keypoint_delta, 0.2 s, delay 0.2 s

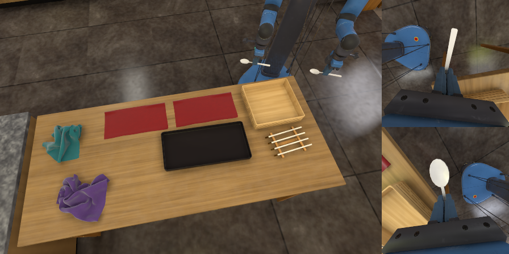R 364 1010 927, 0 100 0, 21 0 98, 7. L 759 1011 841, 0 100 0, -22 0 -98, 7. Base. Camera 1121, -2 90 44, 100 2 0

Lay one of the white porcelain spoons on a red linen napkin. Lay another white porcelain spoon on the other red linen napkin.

R500500500501500504499500495 L500500500501500504499500495 B502417564
